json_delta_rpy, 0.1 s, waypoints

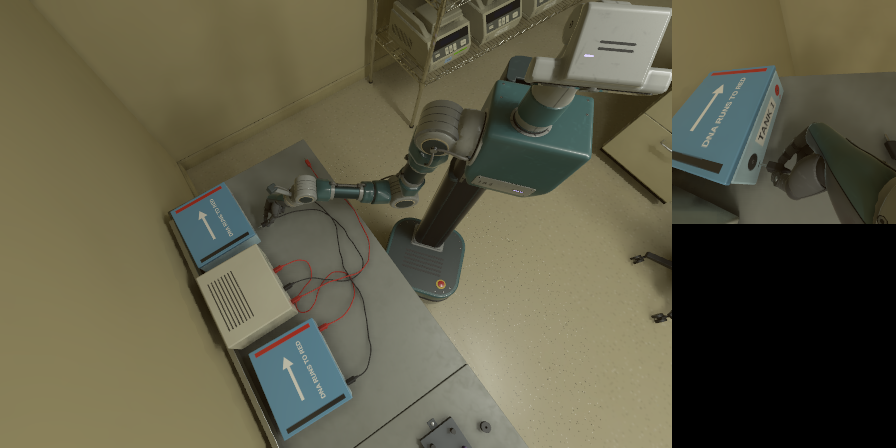R 258 -629 47, 71 -25 -66, -58 -74 -35, 3, tips 17 34 124, 16 59 125, 7 45 64, -10 42 57, -21 41 52. Base. Camera 584 -217 1077, -35 -16 -92, -31 95 -5

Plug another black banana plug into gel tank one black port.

{"arm": {"position": {"x": -0.1, "y": 0.2, "z": 0.1}, "rotation": {"roll": 0.1, "pitch": 0.2, "yaw": -0.7}, "grip": 0.00, "thumb": {"thumb_x": 0.7, "thumb_y": 5.7, "thumb_z": -1.3}, "index": {"index_x": 0.8, "index_y": -5.4, "index_z": -1.9}, "middle": {"middle_x": 0.0, "middle_y": 0.0, "middle_z": 0.8}, "ring": {"ring_x": -0.1, "ring_y": -0.2, "ring_z": 0.1}, "little": {"little_x": 0.1, "little_y": -0.1, "little_z": 0.4}}, "base": {"forward": 0.1, "left": -0.1, "turn_left": 0.1}}
